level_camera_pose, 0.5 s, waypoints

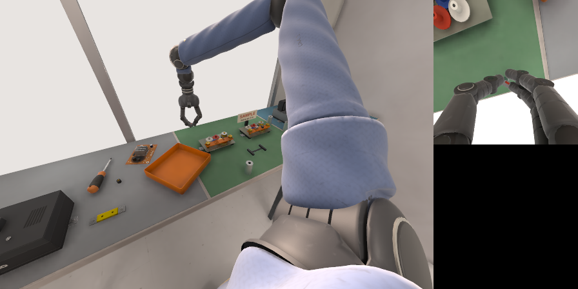R -150 422 765, 1 100 0, -99 1 -11, 4, tips 0 -15 177, 15 8 177, -15 16 179. Base. Head -40 37. Camera 487, 0 61 80, 100 0 0
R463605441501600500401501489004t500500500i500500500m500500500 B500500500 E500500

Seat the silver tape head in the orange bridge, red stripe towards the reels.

R471600432502600501456502410000t500505498m500492497
